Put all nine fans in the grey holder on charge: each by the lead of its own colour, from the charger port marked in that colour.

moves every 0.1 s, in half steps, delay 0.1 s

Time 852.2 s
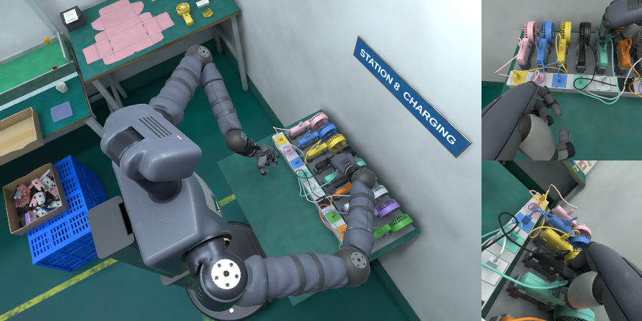C562 R554782374507599514463489592000t514540624i516556626m507545562r490542556l478542551e538710275 L491766371516585450441467426011t518471606i518435608m506456574r490460566l479461560e436690444

hold
R502504496t503515495i503484494r499501500
R502506496500502500500t503521491i504478490m500500501
R502508496500504500500t503522491i504477490
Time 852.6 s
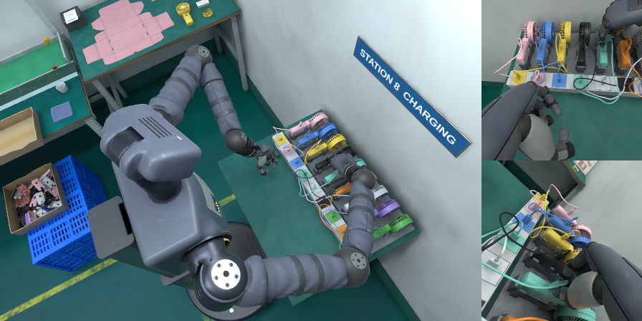C562 R554782373507599515462489592000t514540624i516556626m507545562r490542556l478542551e538710275 L491766371516585450441467426011t518471606i518435608m506456574r490460566l479461560e436690444

R500510494
R502512494i503477489m500500499
R502516494
hold
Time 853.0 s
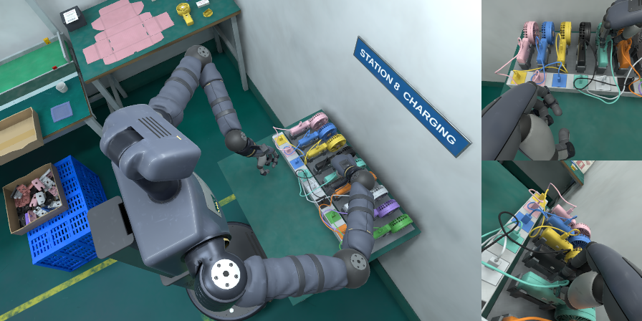C562 R554782373507599515464488593000t512541624i517556626m507545563r490543556l478542551e538710275 L491766371516585450441467426011t518471606i518435608m506456574r490460566l479461560e436690444

L502500501
hold
hold
R502512494500512500500
